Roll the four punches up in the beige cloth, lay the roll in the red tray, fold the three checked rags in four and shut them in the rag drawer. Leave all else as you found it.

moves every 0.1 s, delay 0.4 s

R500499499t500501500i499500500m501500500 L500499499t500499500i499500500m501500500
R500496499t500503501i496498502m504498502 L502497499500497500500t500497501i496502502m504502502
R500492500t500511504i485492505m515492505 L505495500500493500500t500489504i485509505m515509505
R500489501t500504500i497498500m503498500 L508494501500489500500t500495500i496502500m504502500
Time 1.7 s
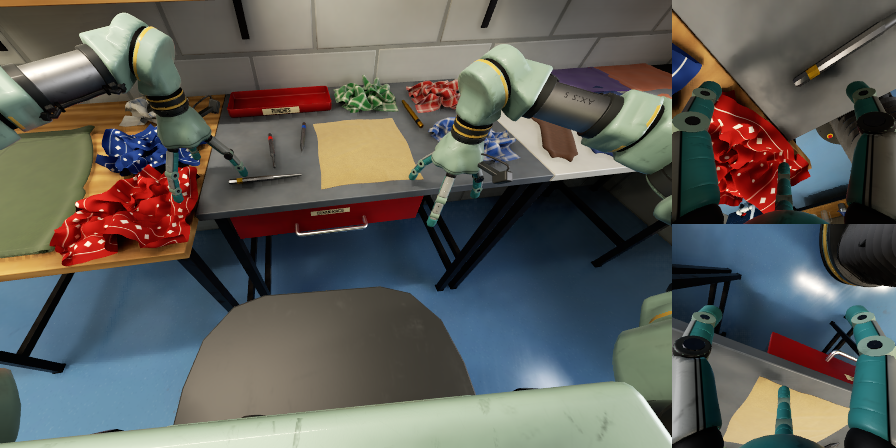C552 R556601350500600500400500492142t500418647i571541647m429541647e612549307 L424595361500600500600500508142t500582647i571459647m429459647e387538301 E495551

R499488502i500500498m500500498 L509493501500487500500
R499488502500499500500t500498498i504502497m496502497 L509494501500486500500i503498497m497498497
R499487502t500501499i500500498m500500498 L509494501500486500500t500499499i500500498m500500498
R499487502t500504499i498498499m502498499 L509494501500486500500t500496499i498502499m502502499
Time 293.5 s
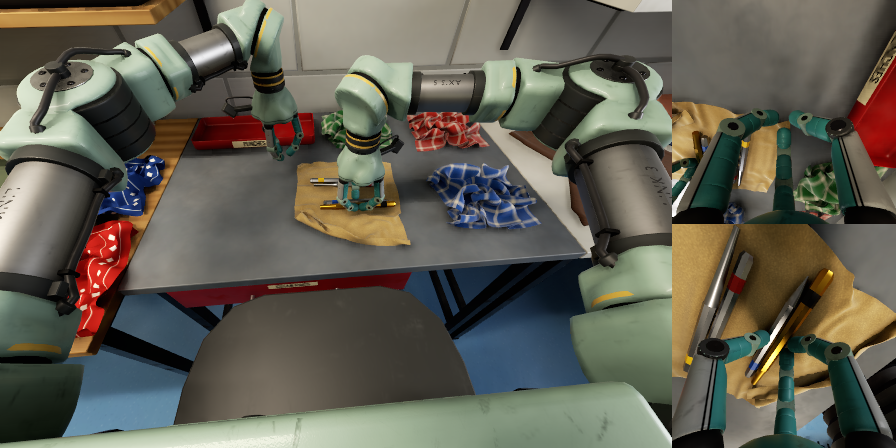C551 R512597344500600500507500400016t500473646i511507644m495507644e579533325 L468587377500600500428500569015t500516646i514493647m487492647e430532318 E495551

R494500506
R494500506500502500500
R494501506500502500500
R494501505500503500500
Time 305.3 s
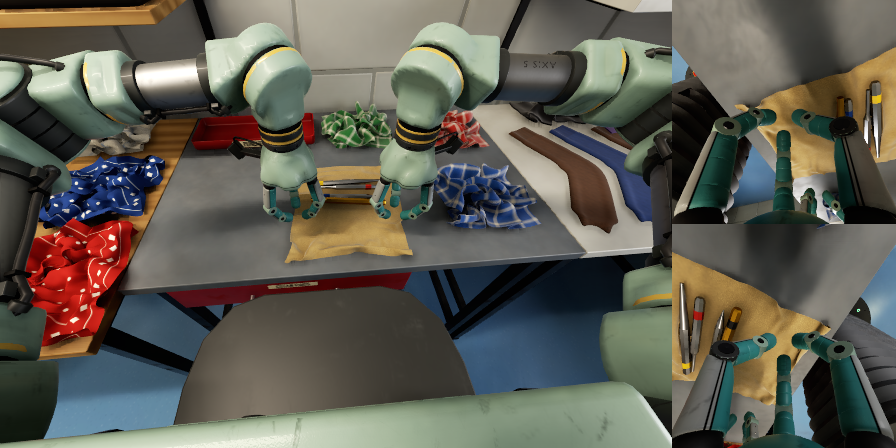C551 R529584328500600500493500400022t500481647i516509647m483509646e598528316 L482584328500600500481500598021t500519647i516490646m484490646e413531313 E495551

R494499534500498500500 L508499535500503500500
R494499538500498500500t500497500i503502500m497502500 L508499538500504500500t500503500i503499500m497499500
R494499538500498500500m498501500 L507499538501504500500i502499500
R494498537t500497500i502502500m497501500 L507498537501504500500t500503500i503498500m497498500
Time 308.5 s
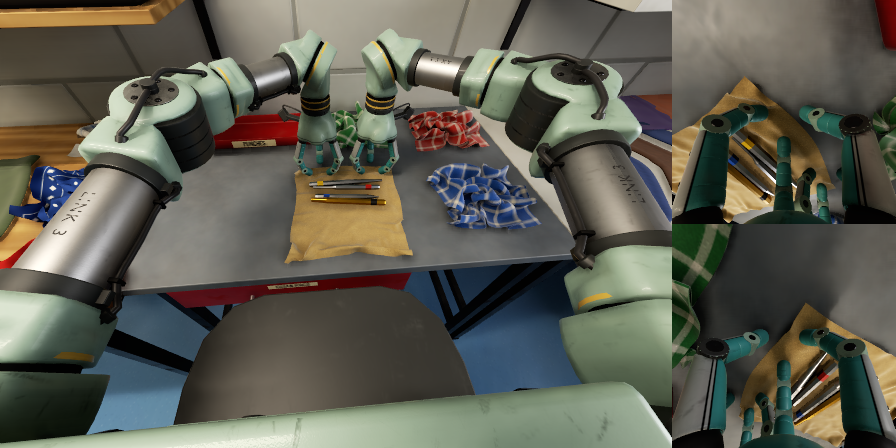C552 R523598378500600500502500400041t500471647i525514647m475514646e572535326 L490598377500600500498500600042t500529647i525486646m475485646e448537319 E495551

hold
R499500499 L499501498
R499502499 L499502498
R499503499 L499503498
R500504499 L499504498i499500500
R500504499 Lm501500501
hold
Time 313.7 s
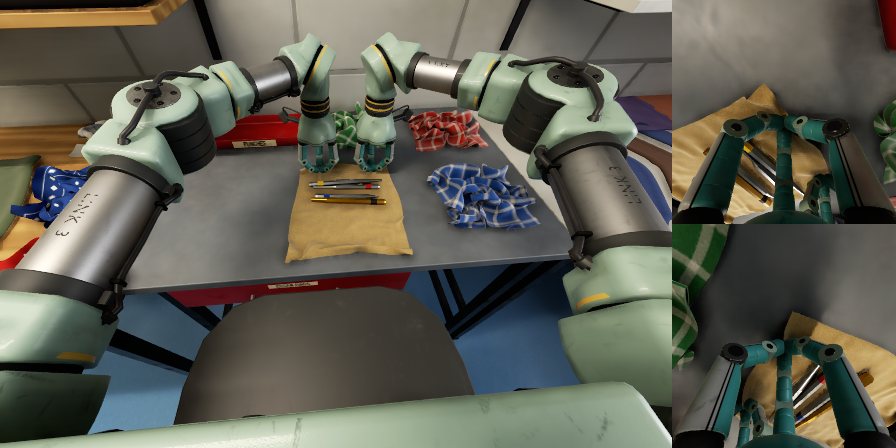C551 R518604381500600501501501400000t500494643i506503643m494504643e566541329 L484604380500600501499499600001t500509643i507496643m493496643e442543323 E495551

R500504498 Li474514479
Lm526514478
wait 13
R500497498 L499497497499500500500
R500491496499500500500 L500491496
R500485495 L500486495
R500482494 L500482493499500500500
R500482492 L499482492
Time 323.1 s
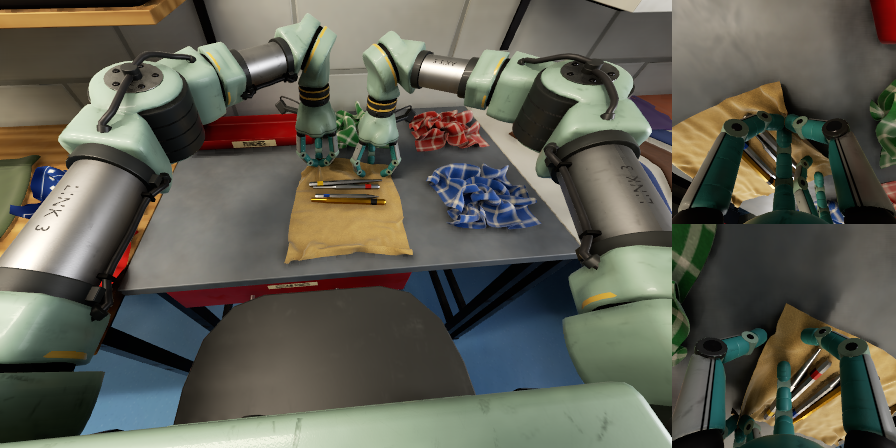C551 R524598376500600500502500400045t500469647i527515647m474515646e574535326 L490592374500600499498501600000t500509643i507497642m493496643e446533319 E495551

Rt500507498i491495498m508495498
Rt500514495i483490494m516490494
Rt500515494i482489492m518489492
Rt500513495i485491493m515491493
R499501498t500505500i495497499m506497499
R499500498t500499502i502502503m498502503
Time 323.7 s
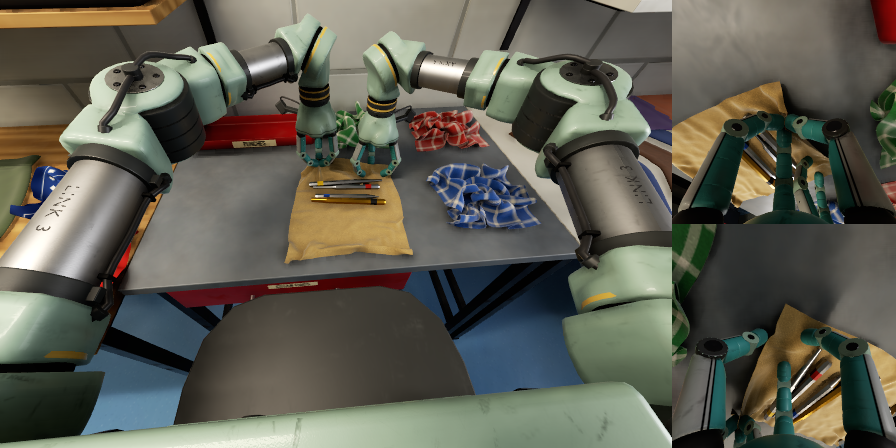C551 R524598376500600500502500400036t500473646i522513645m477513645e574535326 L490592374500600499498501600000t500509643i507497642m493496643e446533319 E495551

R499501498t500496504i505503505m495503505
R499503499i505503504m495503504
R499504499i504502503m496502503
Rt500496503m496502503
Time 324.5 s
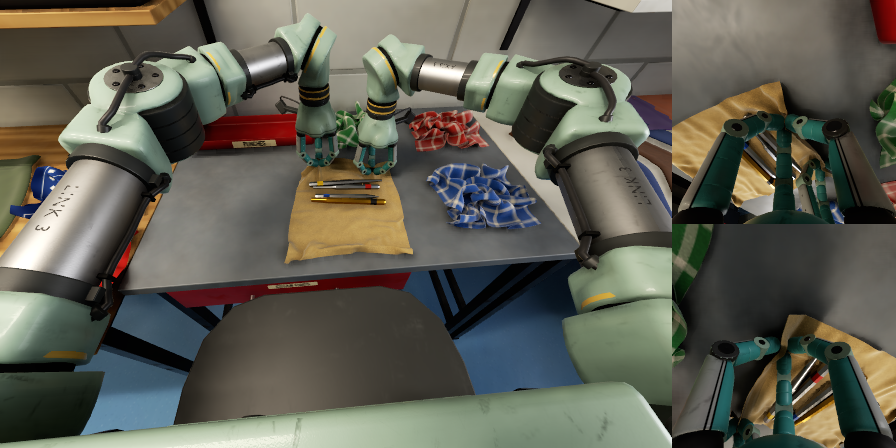C551 R524599376500600501502501400009t500487643i511506643m489506643e574535326 L490592374500600499498501600000t500509643i507497642m493496643e446533319 E495551

Rt500489503i510506503m490505503
R500504498t500489504i511506504m489506504
Rt500488504i512506504m488506504
Rt500489504i512506504m488506504
R500504499t500489504i513506504m488506504
Rt500497502i503501502m497501502
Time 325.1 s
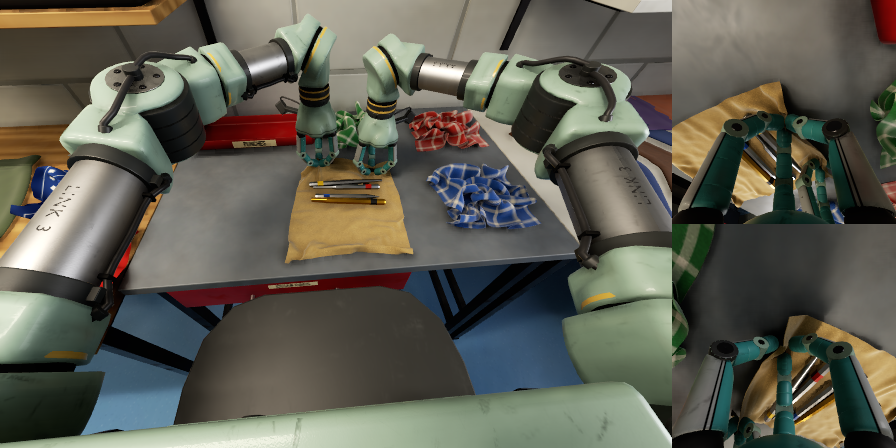C551 R524599376500600501502501400017t500483644i513509644m486509644e574535326 L490592374500600499498501600000t500509643i507497642m493496643e446533320 E495551

Rt500504499i495496499m505496499
R501504499t500511496i487492495m513492495
Rt500513494i485490492m515490492
Rt500512495i487492493m513492493
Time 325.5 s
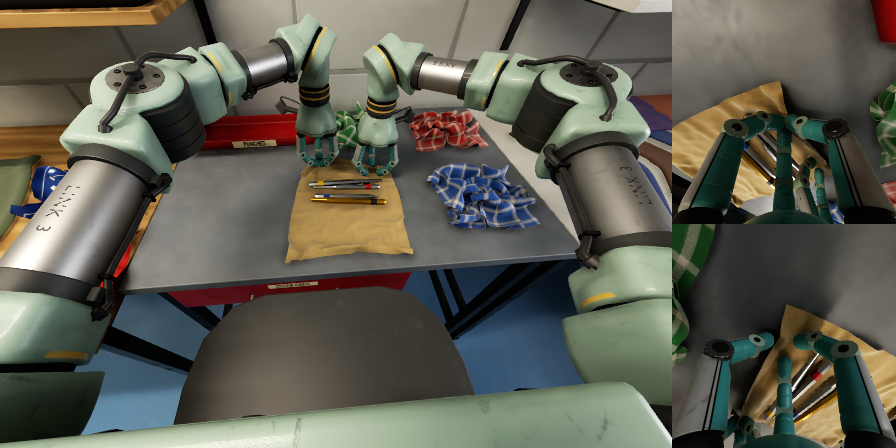C551 R523598376500600501502501400029t500477646i519512645m481512645e574535326 L490592375500600499498501600000t500509643i507497642m493496643e446533320 E495551

R500502497t500508497i491494495m509495495
Rt500502500i497498499m503499499
R500502498t500500501i500500501m500501501
R500503498t500498502i502502502m498502502
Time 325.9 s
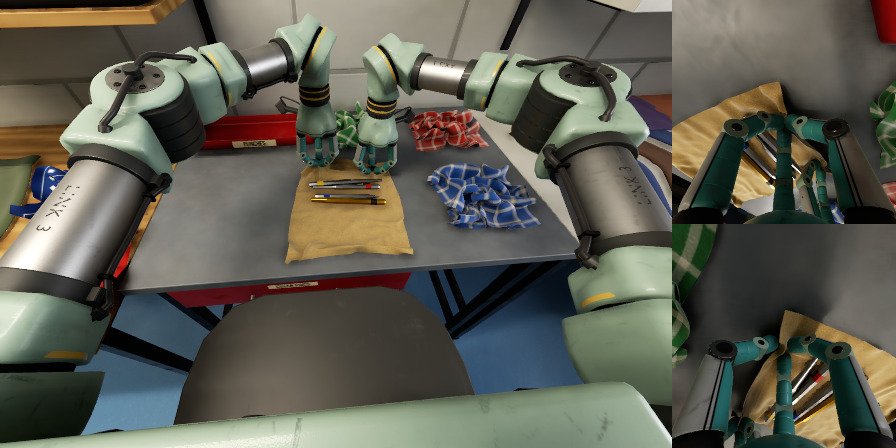C551 R524599376500600501502501400003t500488641i507504640m493504640e574535326 L490592375500600499498501600000t500509643i507497642m493496643e446533319 E495551

R500504498t500497503i504502503m496503503
Rt500496503i505503503m496503503
Rt500495503i505503503m496503503
Rt500495503m496502503
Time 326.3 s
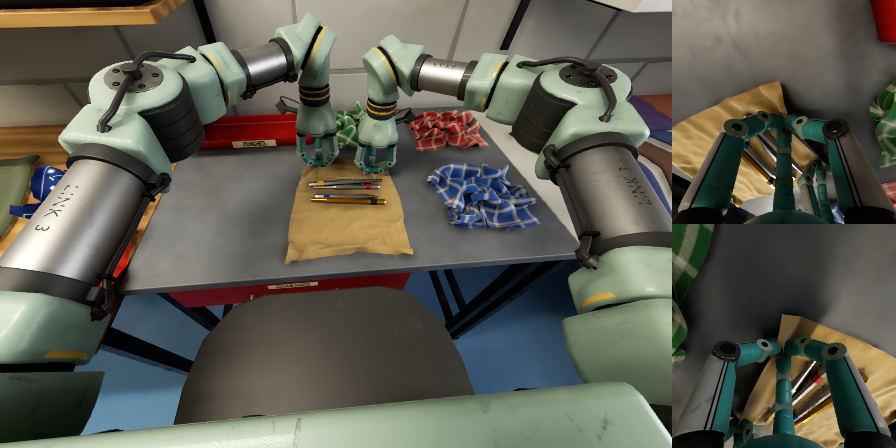C551 R524599376500600501502501400002t500489642i507504641m492504641e574535326 L490592374500600499498501600000t500509643i507497642m493496643e446533319 E495551

Rt500494503i505503503m495503503
R500504498t500495503i503502503m496502503
Rt500502500i495497498m504498498
Rt500508497i488493494m512493494
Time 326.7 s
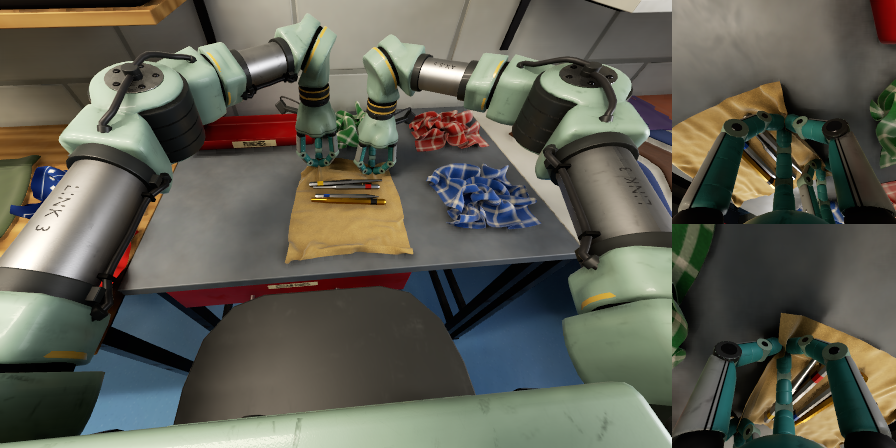C551 R524599376500600501502501400006t500488643i509505643m491505643e574535326 L490592374500600499498501600000t500509643i507497642m493496643e446533319 E495551

Rt500509496i487493492m513493492
Rt500514493i482490487m518490488
R500503497
Rt500519489i477487481m522487482
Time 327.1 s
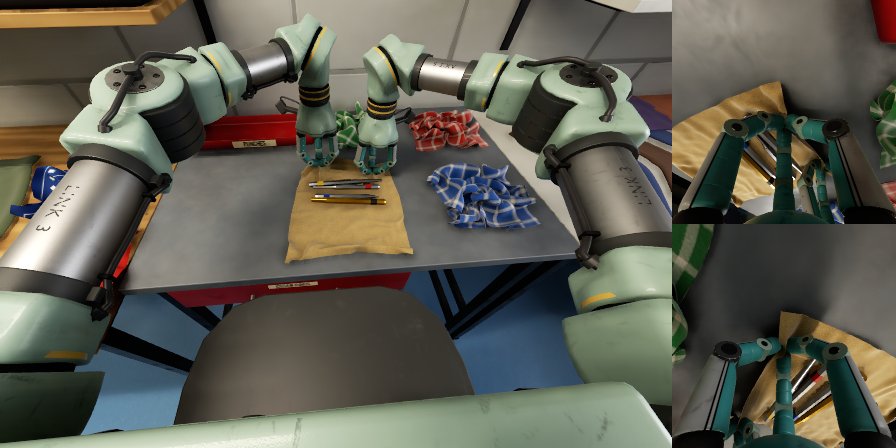C551 R524599376500600501502501400004t500489643i507504643m492505643e574535326 L490592375500600499498501600000t500509643i507497642m493496643e446533319 E495551

R500504498t500520488i476486480m523487481
Rm524487481
hold
Rm524486480
Ri476485479
hold
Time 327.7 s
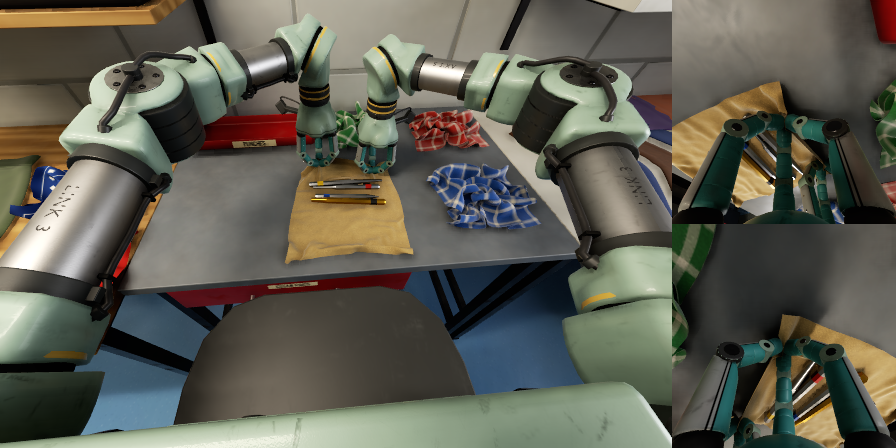C551 R524599376500600501502501400000t500491643i506504642m494504642e574535326 L490592374500600499498501600000t500509643i507497642m493496643e446533319 E495551

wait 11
R500496497 L499499498
R500488495498500500500
R500483494t500520487 L499498497
R500480494 L499496495
R500482492 L499496493501500500500
R499485492 L499496492
R499487491 L499497492
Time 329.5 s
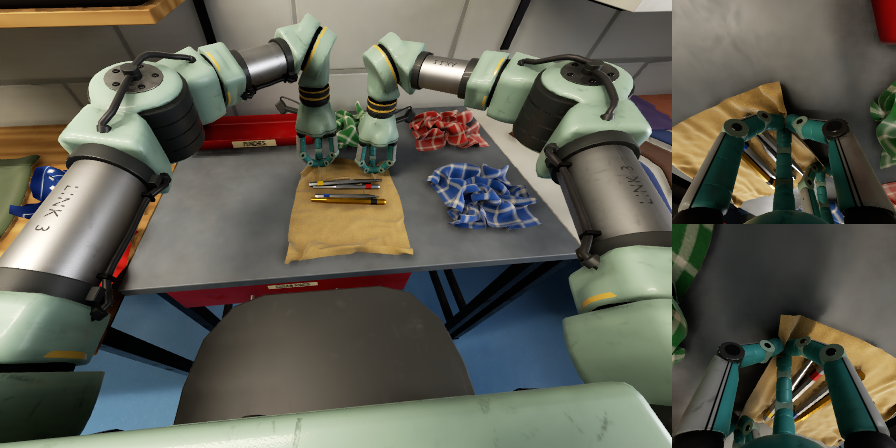C551 R524597375500600500502500400000t500491643i506504642m494503642e574533326 L490592374500600499498501600000t500509643i507497642m493496643e446533319 E495551

R499489490 L499496492501500500500
R500490489501500500500 L500495490502500500500
R500491487503500500500 L500493487503500500500
R500491485505500500500 L500493485504500500500
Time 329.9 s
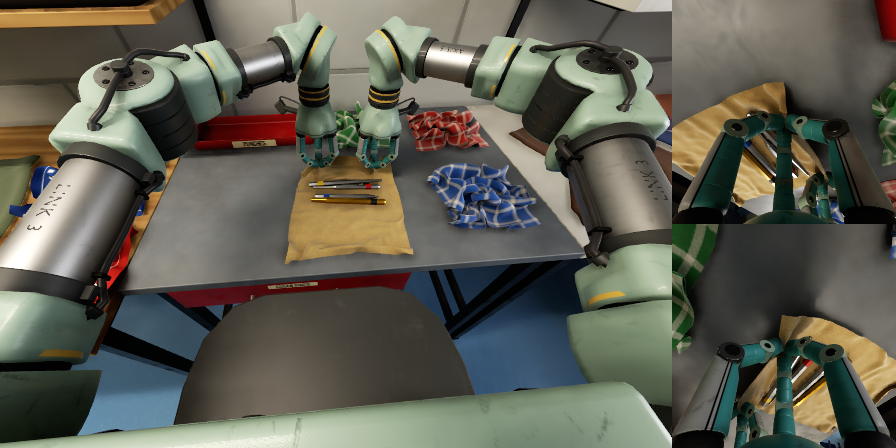C551 R524592373500600499502499400000t500491643i505504642m494504642e576530325 L490591372500600500498500600000t500509643i507497642m493496643e443532319 E495551

R500492484506500500500 L499492483505500500500
R500494483506500500500 L499494483506500500500
R500496483506500500500 L499495483506500500500
R500498483506500500500 L500497483506500500500
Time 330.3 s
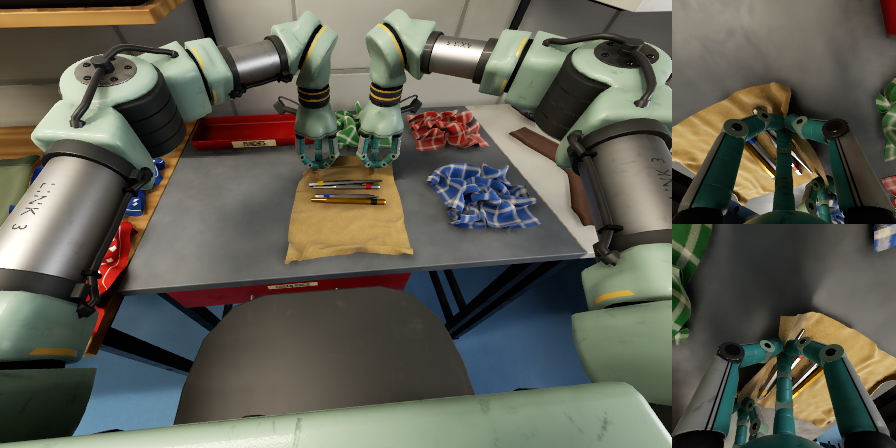C552 R524589369500600502502502400000t500491643i505504642m494504642e579529323 L490590369500600503498497600000t500509643i507497642m493496643e439531318 E495551

R499499483505500500500 L500498483506500500500
R500499483505500500500 L500499483506500500500
R499499483506500500500 L500499483506500500500
R500499483506500500500 L500500483505500500500
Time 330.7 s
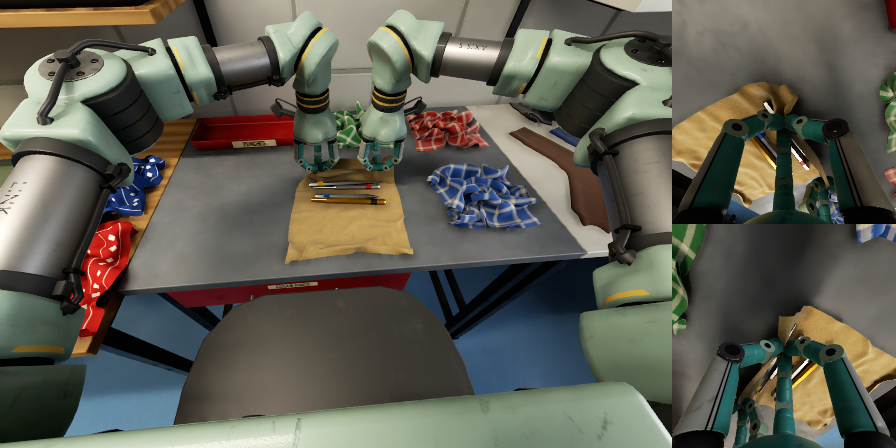C551 R524588364500600509502509400000t500491643i505504642m494504642e584528322 L490588364500600510498490600000t500509643i507497642m493496643e433529318 E495551

R500500484506500500500 L500500483506500500500
R500500484505500500500 L500500483505500500500
R500501484505500500500 L499500483505500500500
R500501484505500500500 L499501483505500500500
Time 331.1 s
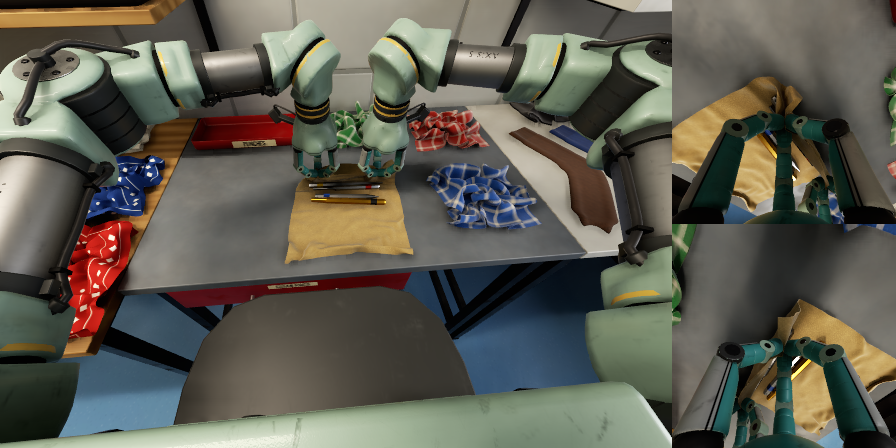C551 R524588359500599516502516401000t500491643i505504642m494504642e588528320 L490588359500599516498484599000t500509643i507497642m493496643e428529317 E495551

R500502484505500500500 L499502484505500500500
R500503484505500500500 L500503484505500500500
R500504484505500500500 L500504485505500500500
R499504484505500500500 L500505484505500500500
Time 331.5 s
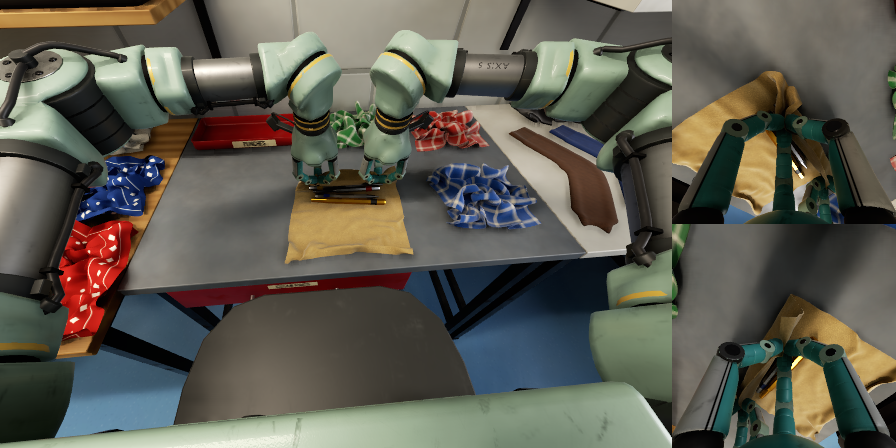C551 R524589355500598521502521402000t500491643i505504642m494504642e591528319 L490589354500597522498478597000t500509643i507497642m493496643e425529316 E495551

R499504485505500500500 L500505485505500500500
R499503489 L499503489
hold
R500500497
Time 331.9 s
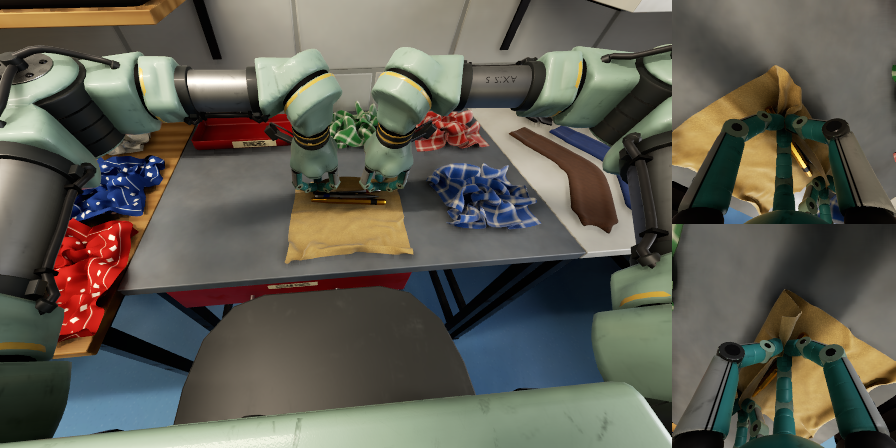C551 R524590350500596527502527404000t500491643i505504642m494504642e593529319 L490590350500596528498472596000t500509643i507497642m493496643e423530316 E495551

hold
hold
hold
hold
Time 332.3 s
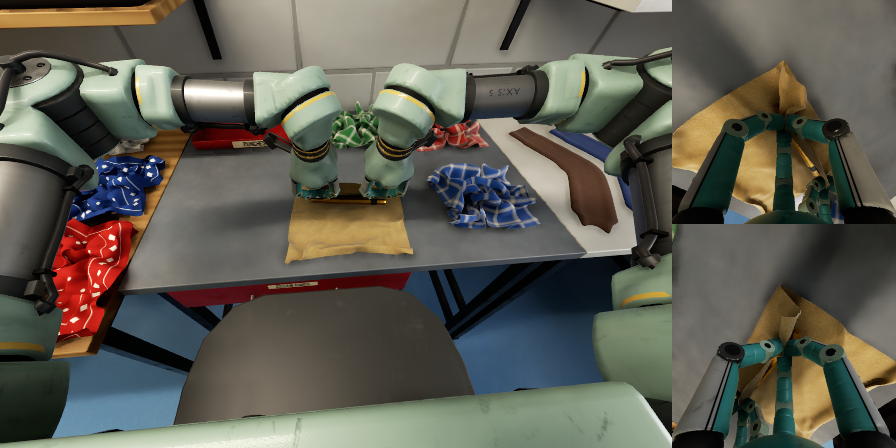C551 R524591348500595530502530405000t500491643i505504642m494504642e593529319 L490591347500595531498469595000t500509643i507497642m493496643e422530316 E495551

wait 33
R500500495502500500500 L500500495502500500500
R500501492503500500500 L500501492503500500500
R501502489504500500500 L499502490504500500500
R501502489505500501500 L499502490504500500500
R501503489505501501500 L499503490504500500500
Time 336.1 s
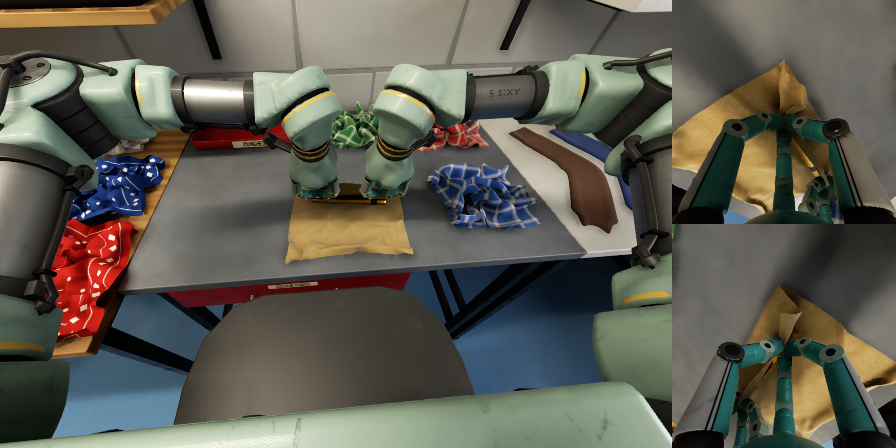C551 R524591347500595530502530405000t500491643i505504642m494504642e593529318 L490591347500595531498469595000t500509643i507497642m493496643e422530316 E495551

R501503489504501500500 L499504490503500500500
R501503489503500500500 L499504490503500500500
R501503490503500500500 L499504490503500500500
R501504490503500500500 L498504490503500500500
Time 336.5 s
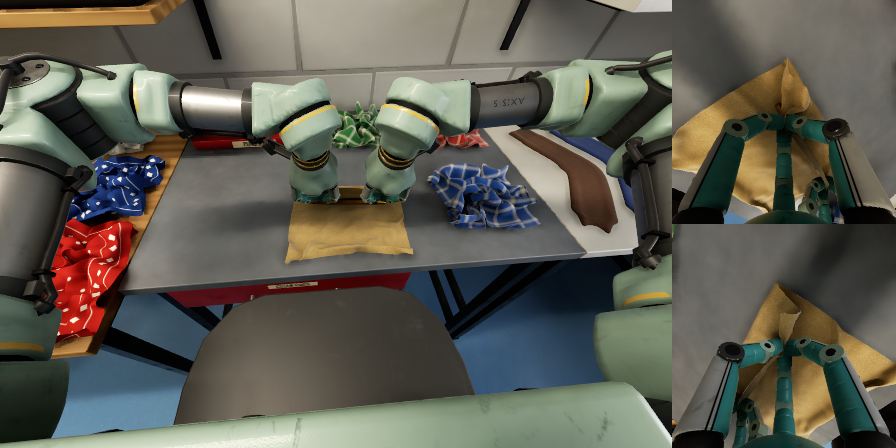C551 R525593344499594535501535406000t500491643i505504642m494504642e595530318 L490592344500594535498465594000t500509643i507497642m493496643e421530315 E495551

R501504490503500500500 L498504490
R501505489 L498505490502500500500
R500505490502500500500 L499505491502500500500
L499503493
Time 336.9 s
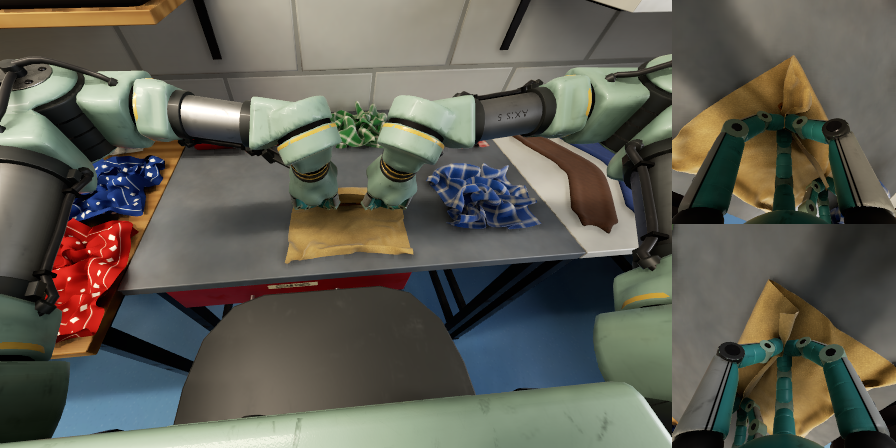C551 R525594342499592538501538408000t500491643i505504642m494504642e595531318 L490594342500592538499462592000t500509643i507497642m493496643e421531316 E495551

hold
hold
R500499498
hold
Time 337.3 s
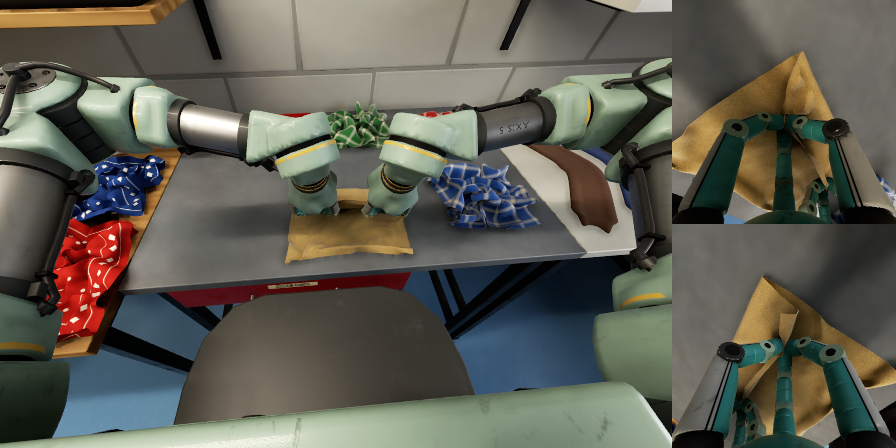C551 R525596339499591541501541409000t500491643i505504642m494504642e595532318 L490596339500591541499459591000t500509643i507497642m493496643e421532316 E495551

hold
hold
hold
hold
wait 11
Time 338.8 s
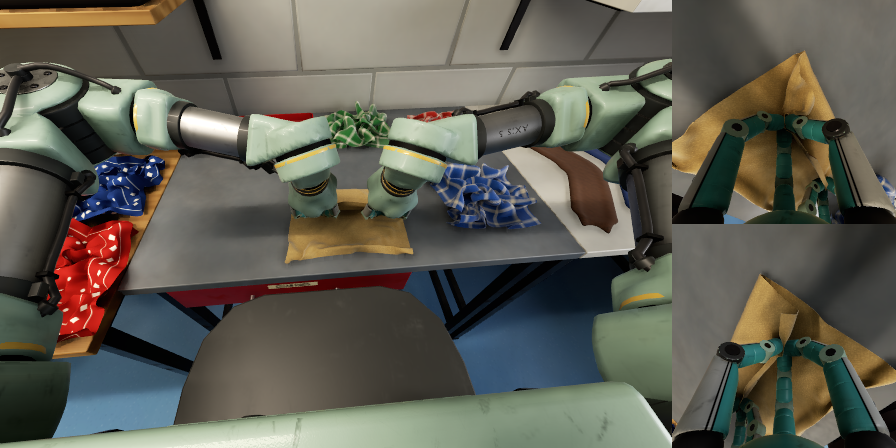C551 R525596338499591541501541409000t500491643i505504642m494504642e595532318 L490596339500591541499459591000t500509643i507497642m493496643e421532316 E495551

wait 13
R501499499
hold
hold
hold
hold
hold
hold
hold
hold
hold
hold
hold
R500499498t500519488i477485480m523486481 L498501498t500480487i475514480m525514479
R500500497t500512493i485490489m516491489 L498502497t500487492i483509488m517510487
R500501496499500499500t500501500i499498499m501499499 L498502496499499501500t500500499i497501499m503501499
R501501496498500499500t500491503i511505504m490506504 L498502496498499501500t500510503i509494504m491495503
R501501495497500499500t500489503i513506504m488507504 L499501495t500511503i511492504m490493503
R500501495497500500500t500489503i513506504m488507504 L499501495497500500500t500510503i511492504m489493503
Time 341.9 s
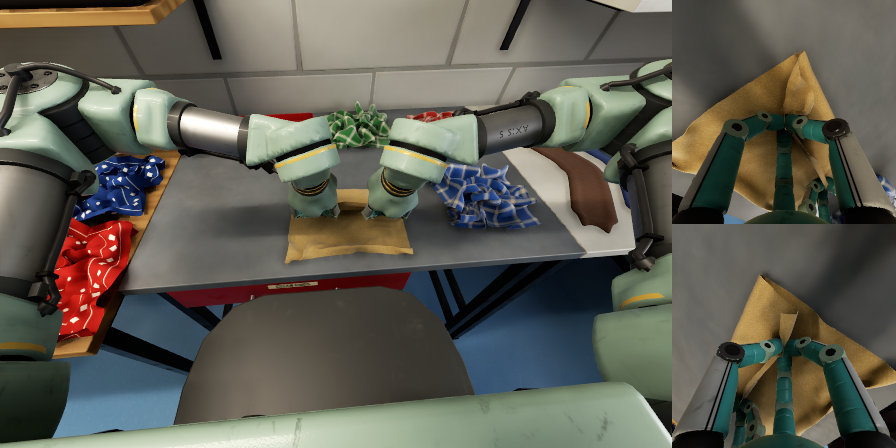C551 R525596338499591541501541409000t500491643i505504642m494504642e595532318 L490596339500591541499459591000t500509644i507497642m493496643e421532316 E495551

R500500494496500500500t500494501i507504502m493503502 L500500494496500500500i506496502m494496502
R500500493494500500500i504502501m496502501 L499500493494500500500t500503500i504498500m496498500
R500499491492500499500t500499500 L499500492491500500500m497498501
R500500491489500499500t500498500i503502500m497502500 L499500490489500500500t500503500i505496501m496497501
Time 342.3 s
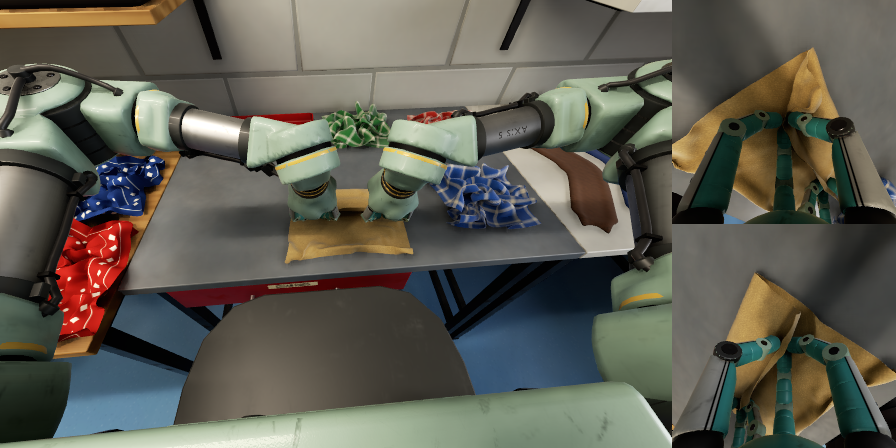C551 R525597337500592539502539408018t500482646i514508646m486509645e595532318 L490597338499592539498461592018t500518646i515492646m485492646e421533316 E495551

R500500490487500500500i503503500 L500500490487500500500t500502500m496496501
R500499490486500500500t500498500i504503500m496503500 L500500489486500500500t500502500i505496501m495495501
R500499489486500500500i503503501 L499500489486500500500i504496501m496495501
R500498489487500500500t500498500i503503501m496503501 L499499488486500499500t500502500i505495501m496495501
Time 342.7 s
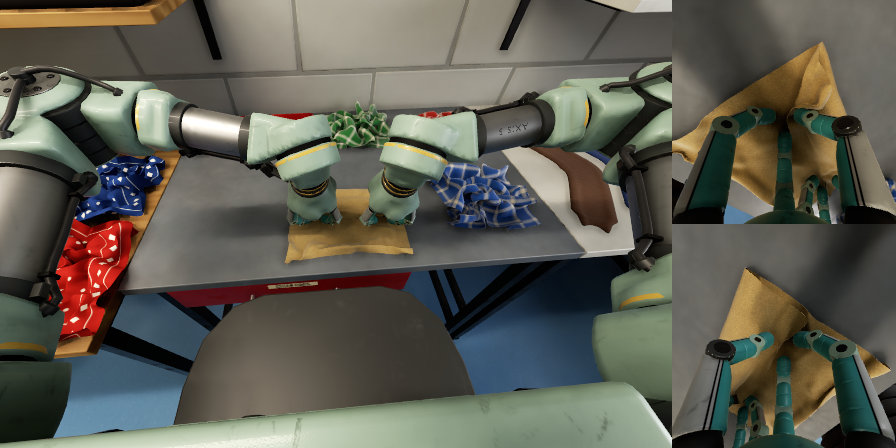C551 R526597335500595532502532405027t500478647i519510647m481510646e595533318 L490597336499595532498468595026t500522647i519490646m481491646e421533316 E495551

R500498488487500500500i502503501m498502501 L499499488487500499500m496495501
R500497488488500500500t500498500i502502500 L499498488488500500500m496496501
R501496489490500500500i500500499m501500500 L499496489490500500500t500501500
R501494490493501500500i500499500m500500499 L499495489493499500500t500501500
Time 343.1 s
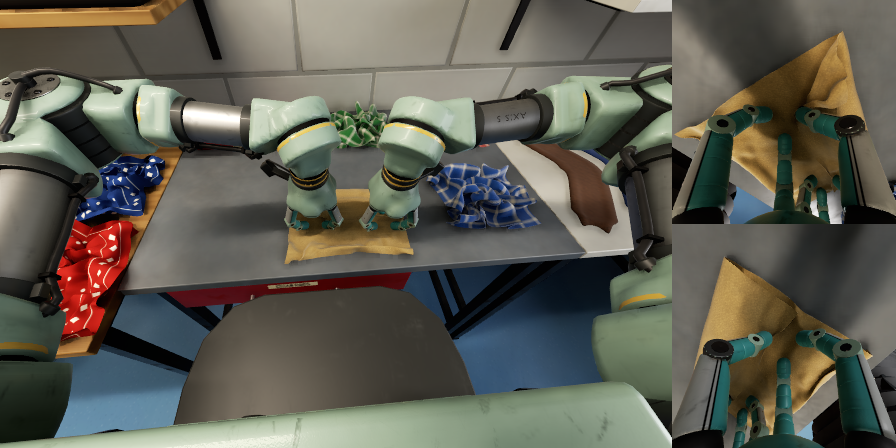C551 R526598331500599517502517402034t500476647i522512646m478513646e595534318 L490597332499598518498482598034t500524647i522488646m478488646e421534316 E495551

R501492491496503500500t500499500 L499492490496497500500t500501500i499501500m501501500
R501490491497505500500t500499500i501500500m499500500 L499491490497495500500t500502500
R501488492498507500500t500499500 L499488491498493500500
R501487492498509500500t500499500i501501500 L499486491498491500500t500502500i500501500
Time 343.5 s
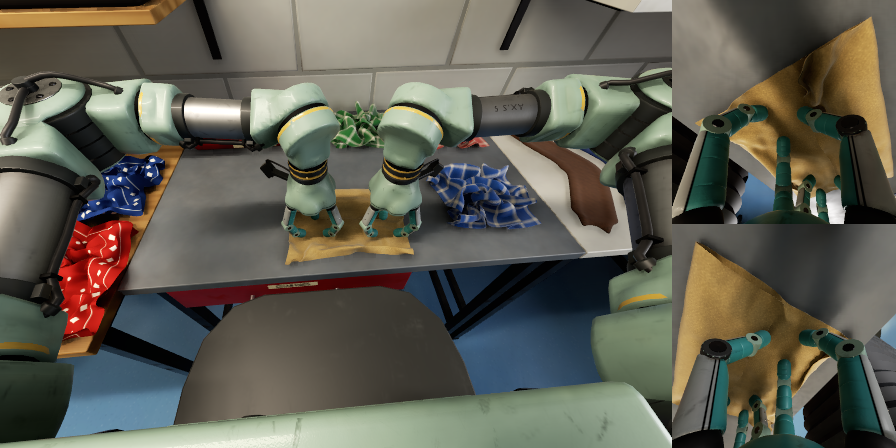C551 R526597328500600504502504400038t500474647i523514646m476514647e596534318 L489597328499600504498495600041t500526647i525484647m474484647e421535316 E495551

R501484493499510500500t500499500 L499484491499490500500
R501483494500511500500 L499483492500489499500
R500487496500508500500m499500500 L499487494500492500500
hold
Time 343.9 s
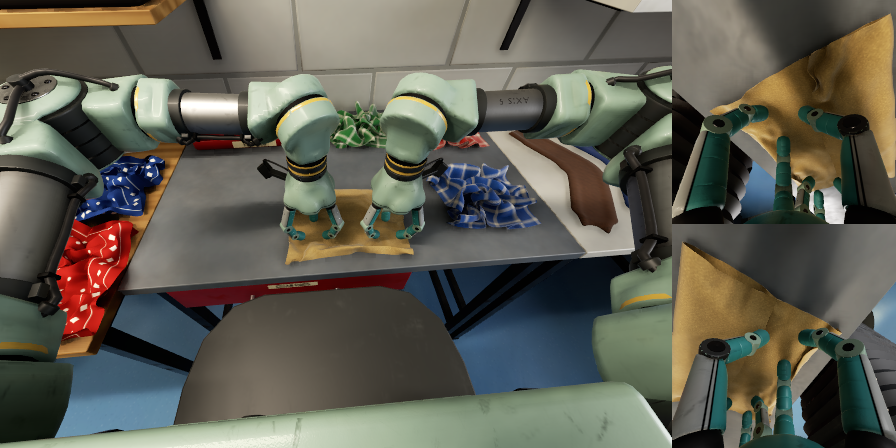C551 R527594325500600501496501400040t500472647i524514647m476514647e596533318 L489594325499600501492499600041t500528647i524485647m475485647e420534316 E495551

hold
hold
R500499499
hold
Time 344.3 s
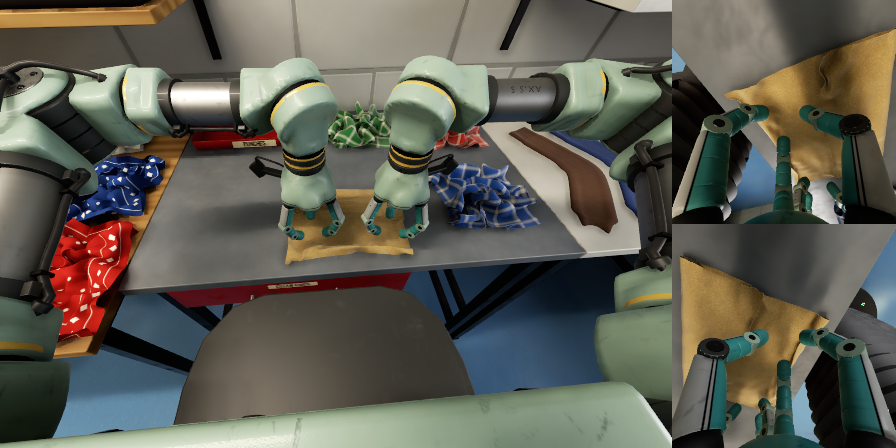C551 R527590323500600500485500401041t500471647i524514647m475514647e596531317 L489590323499600500482500598041t500529647i525486647m476485647e420532315 E495551

R500499498500505499500 L500499498500496499500
R500499496500512499500 L500499496500488499500
R499499494500519500500i501500500m500501500 L499499494500481499500i501499500m499500500
R499499493500522500500 L499499492500477500500
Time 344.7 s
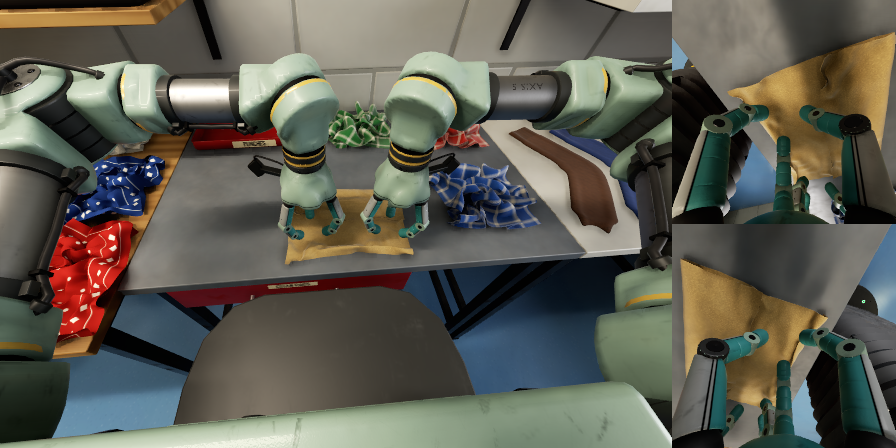C551 R527590323500600500485500401041t500471647i524514647m475514647e596531317 L489590323499600500481500598041t500529647i525486647m476485647e420532315 E495551

R499499493500523500500 L499499492500477500500
R499499494500523500500 L500500492500477500500
R499499494500522500500t500499500m499500500 L500500493500478500500t500501500
R499500494500521500500 L499500493500479500500
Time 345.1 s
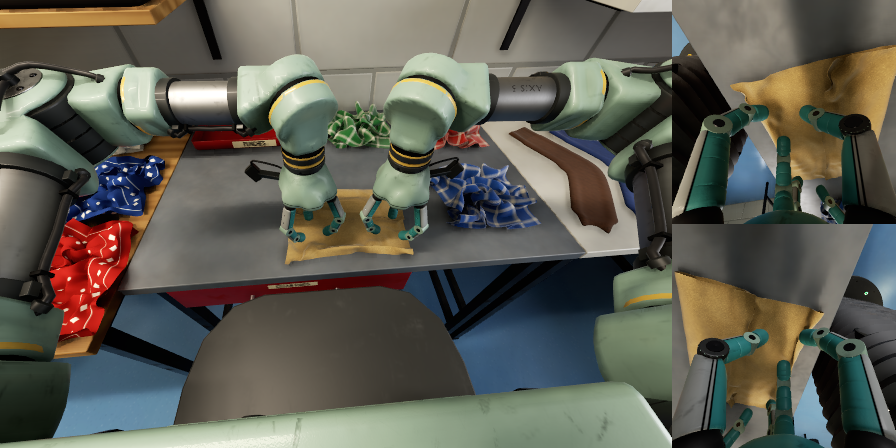C551 R527590322500600500468500405042t500471647i525514647m475515647e596532318 L489590321500600500465500594042t500529647i525485647m475485647e419533315 E495551

R499500494500519500500 L499500494501481500500
R499500494500518500500 L499500494501482500500
R499500494500516500500i501501500 L499501493500484500500m499500500
R499501495500515500500 L500501494500485500500
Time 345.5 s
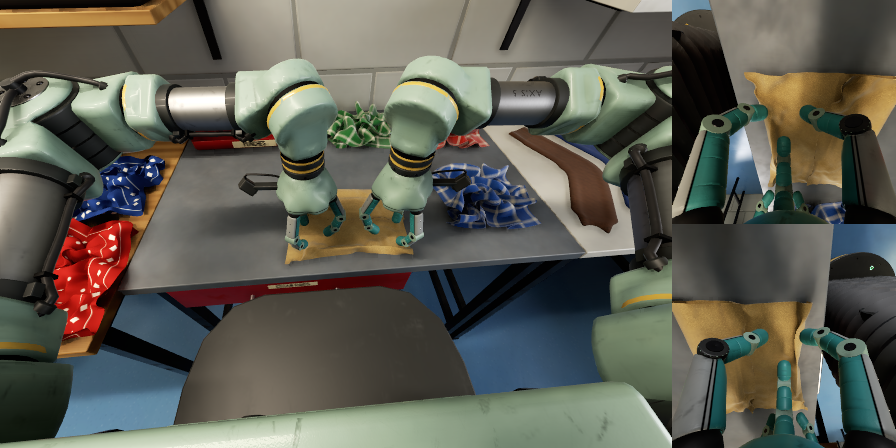C551 R527590321500600500445500416043t500470647i525514647m474515647e596534318 L489590319500600500442500582043t500530647i526485647m475485647e419536316 E495551

R499501495500514500500 L500501495500486499500
R500501496500513500500 L500500495500488499500
R500501496500511500500t500499500i501500500m499501500 L499501495500489500500t500501500i501499500
R500501496500509500500 L499501495500491500500
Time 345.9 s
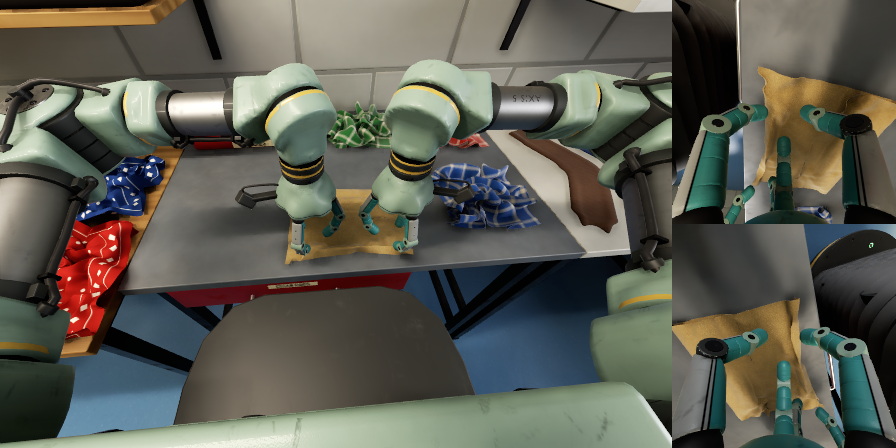C551 R527590319500600500430500428044t500470647i526515647m474515647e596536318 L489591318500600500428500569043t500530647i526485647m474485647e419538316 E495551

R500502496500508500500 L500502496500492500500
R500503496500507500500 L500502496500493500500
R499504497500506500500 L500504496500494500500
R499505497500505500500 L500506496500495500500
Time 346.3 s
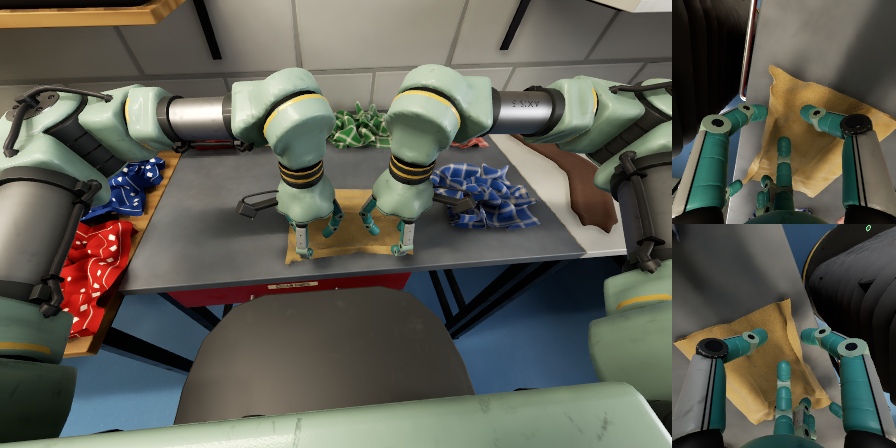C551 R527591318500600500421500438045t500470647i527515647m474515647e596538318 L489591316500600500419500559044t500530647i526485647m474485647e419539316 E495551

R499507497500505500500 L500508497500495500500
R499509497500504500500 L499509497500496500500
R500510497500503500500 L499510497500496500500
R500511498500502500500 L499511498
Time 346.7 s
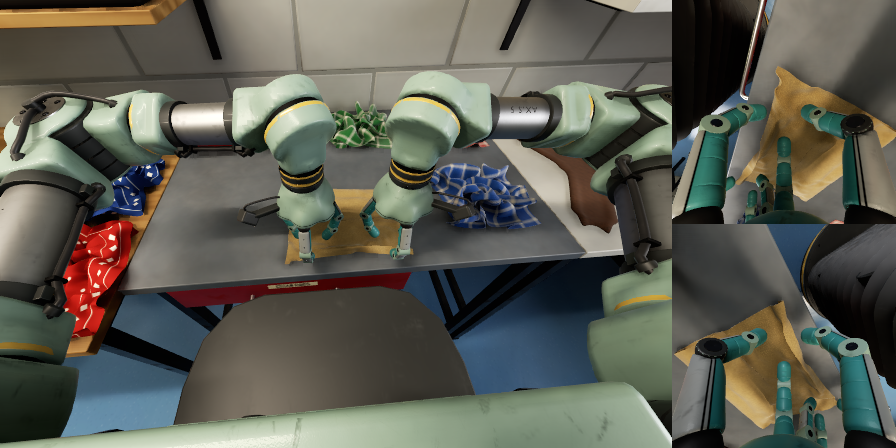C551 R527593317500600499417500445046t500469647i527515647m473516647e596539319 L489593315500600500415500553045t500531647i527484647m474485647e419541316 E495551

R500509498 L500510498
hold
hold
hold
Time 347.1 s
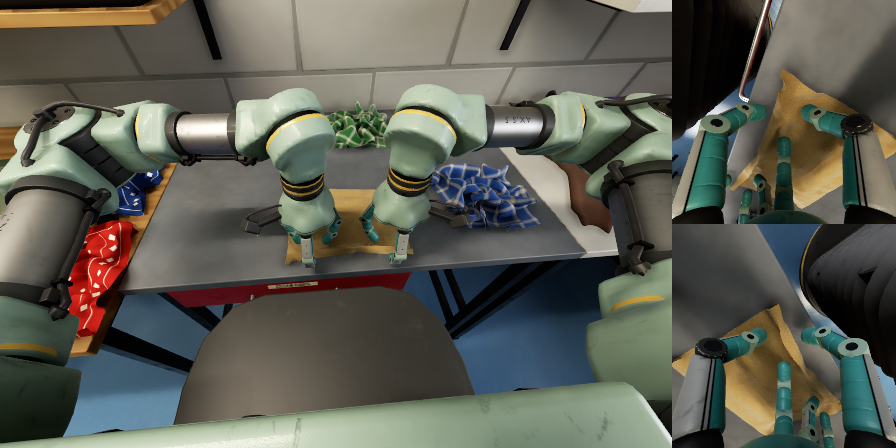C551 R527596317500600499415500448046t500469647i527515647m473516647e596542319 L489596315500600500413500549045t500531647i527484647m474485647e419544316 E495551

Lm499499500
hold
hold
hold
Lm499499500
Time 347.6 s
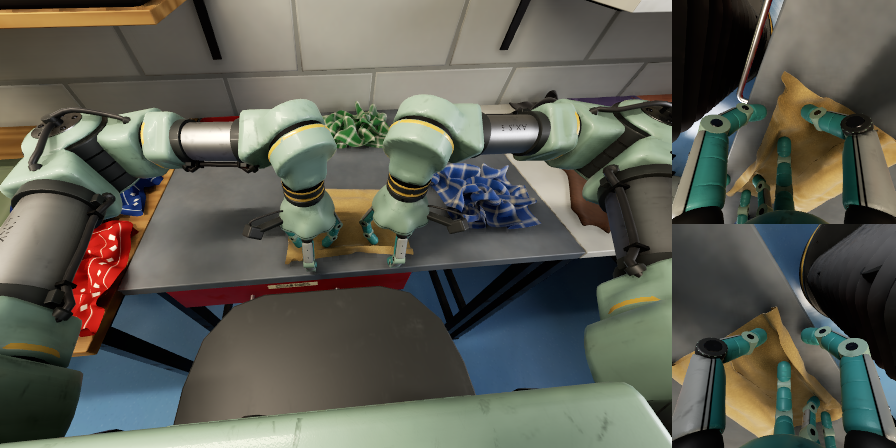C551 R527598316500600499414499448046t500469647i527515647m473516647e596543319 L489598315500600500413500549045t500531647i527484647m473485647e419545316 E495551

L499499500
hold
Lm499499500
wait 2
R499500499 L500500499i500501499
R499502499 L500501499
R500503499 L500503499m500501500
R500504499 L500504499
R500504499
hold
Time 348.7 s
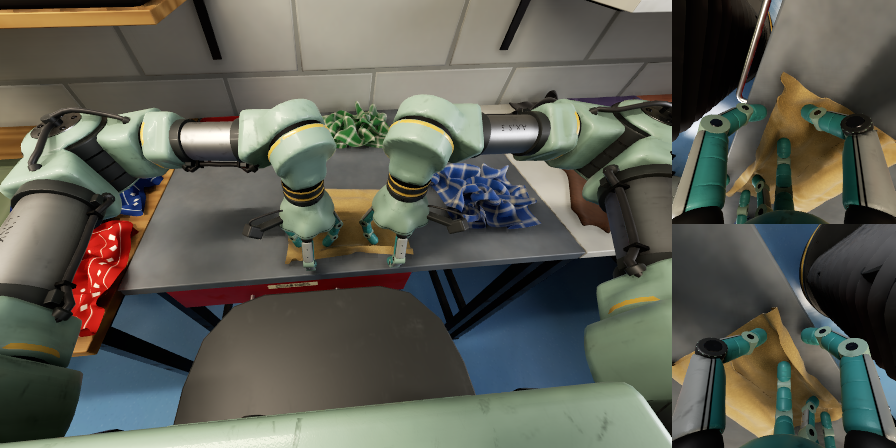C551 R527598316500600499414499448046t500469647i527515647m473516647e596543319 L489598315500600500413500548045t500531647i526485646m473484646e419545316 E495551

L499503499
R500503500 Li501499501
Rt500503499i496498499m504498499 Lt500497499i496502499m504502499
Rt500509497i488493496m511493496 Lt500489496i487507495m513508495
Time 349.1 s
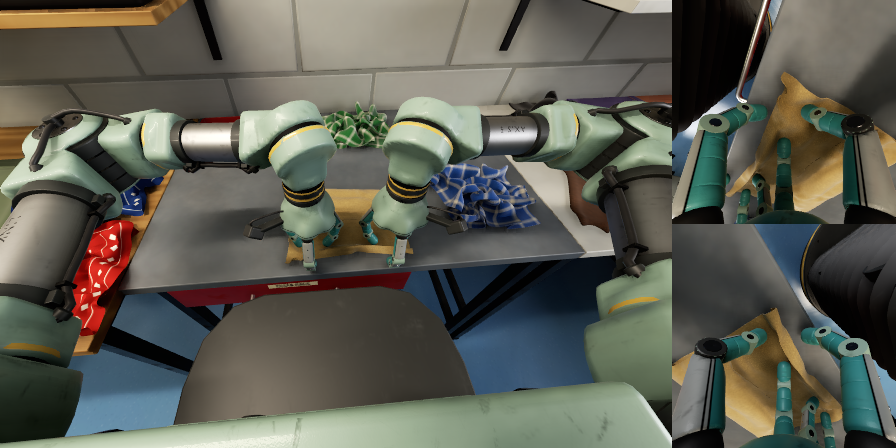C551 R521603319500600500414500449046t500469647i527515647m473516646e590549321 L483603318500600501413500549045t500531646i526485646m473485646e414551319 E495551

Rt500515495i481489492m518489493 Lt500482493i478512490m522512490
Rt500514495i482490492m517490492 Lt500483494i479512490m521512490
Rt500507499i492496497m508495497 Lt500492498i490506496m510506496
R500500498t500501502i500500502m500500502 L500500498t500500502i501500503m499500503
R499501498t500497503i505503505m495503505 L500502498t500504504i505497505m495497505
R499502498i505503504m495503504 L500504499i506496505m494496505
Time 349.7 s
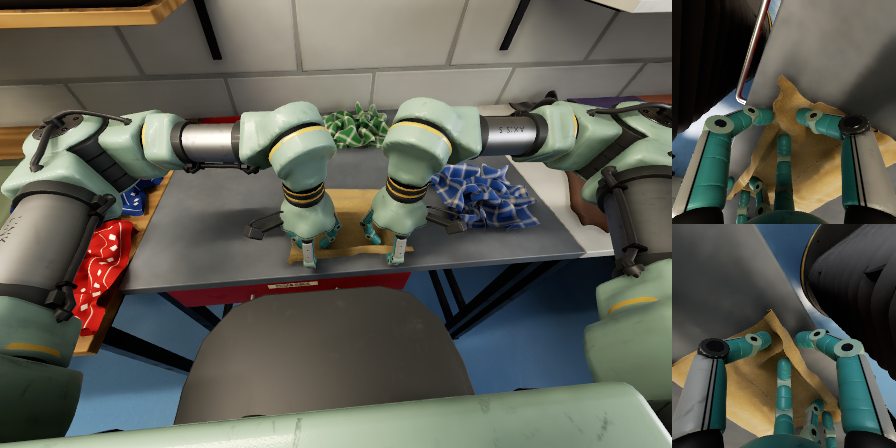C551 R521604319500600499414500449018t500481643i514508642m486508642e590549321 L483604318500600500413500549013t500517641i511493640m488493640e413551319 E495551

R499503499t500497503i504502503 L500505499t500503504
R500503499t500497502i504502502m497502502 Li503498503m497498503
Rt500496502m496502502 L500504499t500504503i504498503m496498503
Rt500493503i506504503m494503503 L500504499t500508503i507496503m493496503
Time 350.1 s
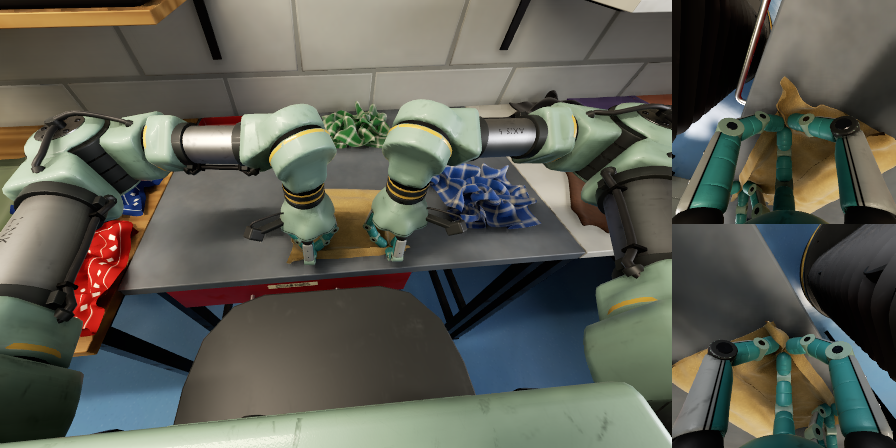C551 R527599317500600500414500448012t500485643i511507643m488507643e596544319 L489599315500600500413500548008t500514642i509495641m490495642e419546316 E495551

Rt500490503i509506503m491505503 Lt500512503i511494503m490494503
R500503499t500489503i510506503m490506503 L499503499t500513504i512493504m489493504
Rt500489503i511506503m490506503 Lt500514504i512493504m488493504
R500503499t500489503i511506503m490506503 Lt500513504i512493504m488493504
